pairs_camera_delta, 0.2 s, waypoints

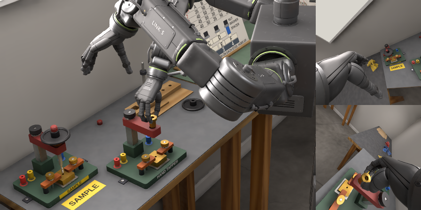R -17 36 1581, 7 87 50, -61 43 -67, 23, tips 13 21 104, 21 56 105, 5 57 105, -9 36 47, -18 35 43. L -115 -85 1241, 7 86 50, 96 7 -26, 81, tips 13 10 103, 18 -89 104, 3 -90 105, -11 -90 102, -24 -88 86. Base. Camera 1010, -7 -86 -50

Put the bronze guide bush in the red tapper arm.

R: position x=-1 y=+1 z=+1 rotation rx=-0.6 ry=+0.1 rz=+0.0 grip=-15 thumb thumb_x=+2 thumb_y=+17 thumb_z=-5 index index_x=-2 index_y=-9 index_z=-2 middle middle_x=+0 middle_y=-6 middle_z=-3 ring ring_x=+0 ring_y=+0 ring_z=+0 little little_x=+0 little_y=+0 little_z=+0 | L: position x=+0 y=+0 z=+0 | base forward=+0 left=+0 turn_left=+0.0
